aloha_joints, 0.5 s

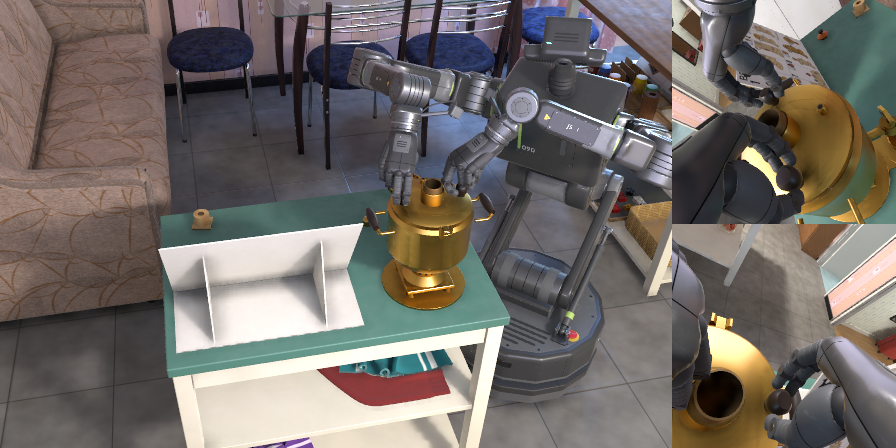R joints 133 40 -90 87 91 -76 30, 615 -159 994, 0 -2 -100, 94 34 -1, 25, tips 15 27 124, 24 67 125, 6 67 125, -10 41 58, -22 41 52. L joints 131 17 -83 92 92 -74 40, 520 -62 993, 0 0 -100, -77 64 0, 25, tips 16 -27 124, 24 -66 125, 6 -68 125, -10 -41 57, -22 -41 52. Torso joints 115. Base. Camera 1799 414 1975, -66 -41 -63, -53 84 0
[2.292, 0.299, -1.443, 1.605, 1.604, -1.298, 0.702, 0.26, 0.016, -0.027, 0.124, 0.024, -0.066, 0.125, 0.006, -0.068, 0.125, -0.010, -0.041, 0.057, -0.022, -0.041, 0.052, 2.321, 0.691, -1.577, 1.527, 1.595, -1.324, 0.526, 0.26, 0.015, 0.027, 0.124, 0.024, 0.067, 0.125, 0.006, 0.067, 0.125, -0.010, 0.041, 0.058, -0.022, 0.041, 0.052, 0.115, 0.000, 0.000, 0.000]

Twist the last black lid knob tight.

[2.505, 0.010, -1.660, 1.435, 1.596, -1.724, 1.744, 0.32, 0.016, -0.024, 0.124, 0.024, -0.069, 0.125, 0.006, -0.070, 0.125, -0.010, -0.041, 0.063, -0.021, -0.040, 0.058, 2.127, 0.541, -1.317, 1.014, 2.063, -1.611, -0.811, 0.31, 0.015, 0.024, 0.124, 0.024, 0.070, 0.125, 0.006, 0.070, 0.125, -0.010, 0.041, 0.064, -0.022, 0.040, 0.055, 0.115, 0.000, 0.000, 0.000]
